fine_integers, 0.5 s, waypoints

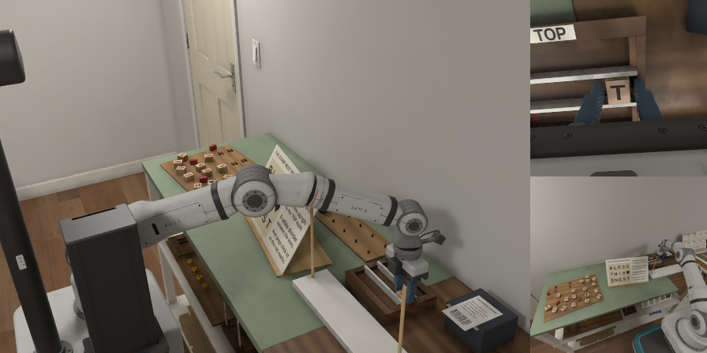R -243 -679 53, -1 0 -100, -100 4 1, 37. Base. Camera -1104 78 978, 81 -37 -46, -44 -90 -5
-24287,-67914,5338,21706,-22587,-64,3706,0,0,0

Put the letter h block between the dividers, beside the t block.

-24210,-67866,6858,21708,-22583,-65,3096,4,1,2
